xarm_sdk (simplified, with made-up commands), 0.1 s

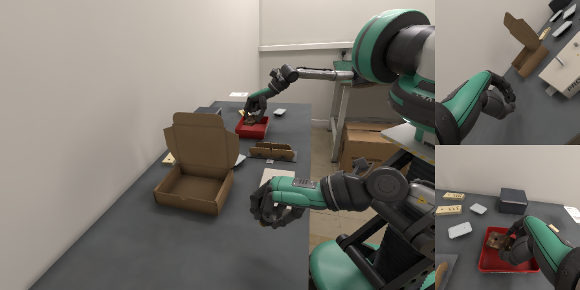R 374 -457 67, 35 30 -89, 66 -75 0, 21, tips 16 21 124, 16 70 125, 6 45 62, -10 43 56, -22 42 51. L 534 74 84, 45 -13 -88, -63 65 -42, 21, tips 16 -27 124, 24 -64 125, 6 -64 125, -10 -43 56, -22 -42 51. Base. Camera 680 405 463, -15 -86 -49, -97 22 -9
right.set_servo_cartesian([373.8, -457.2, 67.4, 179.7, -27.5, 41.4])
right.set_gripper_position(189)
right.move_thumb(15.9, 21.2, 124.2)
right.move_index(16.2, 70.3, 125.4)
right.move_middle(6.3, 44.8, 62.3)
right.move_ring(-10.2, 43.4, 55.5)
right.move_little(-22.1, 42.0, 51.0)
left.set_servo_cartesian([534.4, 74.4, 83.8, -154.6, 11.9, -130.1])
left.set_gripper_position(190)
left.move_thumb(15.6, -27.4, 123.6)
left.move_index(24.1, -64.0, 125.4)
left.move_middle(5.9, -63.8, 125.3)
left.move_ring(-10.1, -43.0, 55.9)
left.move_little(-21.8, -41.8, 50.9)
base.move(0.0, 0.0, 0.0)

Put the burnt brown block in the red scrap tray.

right.set_servo_cartesian([380.1, -457.3, 40.5, 179.3, -26.5, 41.6])
right.set_gripper_position(52)
right.move_thumb(17.9, 41.1, 119.2)
right.move_index(18.2, 51.4, 119.9)
right.move_middle(6.3, 44.8, 62.2)
right.move_ring(-10.3, 43.7, 55.3)
right.move_little(-21.7, 42.1, 51.2)
left.set_gripper_position(59)
left.move_thumb(16.9, -45.2, 118.1)
left.move_index(22.1, -54.8, 122.5)
left.move_middle(6.0, -55.6, 122.0)
left.move_ring(-10.0, -42.6, 55.9)
left.move_little(-21.2, -41.2, 51.4)
base.move(0.0, -0.1, 0.0)
